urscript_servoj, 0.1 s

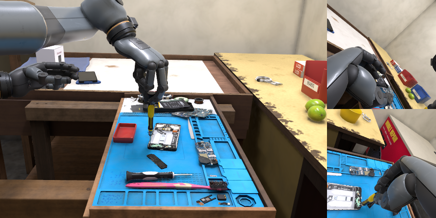R joints 76 36 -71 80 46 -102 112, 696 -142 133, 5 -4 -100, 54 -84 6, 4, tips 17 34 123, 24 55 125, 6 56 124, -14 43 56. L joints 121 12 -128 114 -143 100 61, 540 25 150, 89 -45 -6, -46 -89 -5, 42, tips 17 -17 124, 26 -76 124, 6 -75 124, -13 -41 66. Torso joints 502. Camera 451 -746 353, 39 85 -36, 91 -40 3
servoj([1.3328, 0.6357, -1.2440, 1.3904, 0.8084, -1.7884, 1.9522]) # right
rq_move(243) # right
set_thumb([0.017, 0.034, 0.123]) # right
set_index([0.024, 0.055, 0.125]) # right
set_middle([0.006, 0.056, 0.124]) # right
set_ring([-0.014, 0.043, 0.056]) # right
servoj([2.1131, 0.2167, -2.2326, 1.9943, -2.5045, 1.7419, 1.0587]) # left
rq_move(144) # left
set_thumb([0.017, -0.017, 0.124]) # left
set_index([0.026, -0.076, 0.124]) # left
set_middle([0.006, -0.075, 0.124]) # left
set_ring([-0.013, -0.041, 0.066]) # left
set_torso([0.502])

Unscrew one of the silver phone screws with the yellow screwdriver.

servoj([1.3313, 0.6373, -1.2418, 1.3913, 0.8105, -1.7873, 1.9509]) # right
rq_move(255) # right
set_thumb([0.017, 0.041, 0.121]) # right
set_index([0.024, 0.051, 0.124]) # right
set_middle([0.006, 0.052, 0.122]) # right
set_ring([-0.013, 0.043, 0.056]) # right
set_thumb([0.017, -0.017, 0.123]) # left
set_index([0.027, -0.076, 0.124]) # left
set_middle([0.006, -0.076, 0.124]) # left
